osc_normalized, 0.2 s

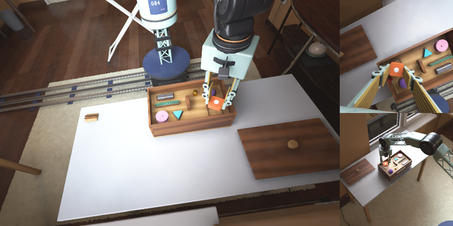R 1019 142 875, 0 0 -100, -57 -82 0, 49. Camera 1353 -27 1363, -54 -2 -84, 13 99 -10

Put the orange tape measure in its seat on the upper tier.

[0.000, 0.000, -0.011, 0.000, 0.001, 0.222, 0.54]
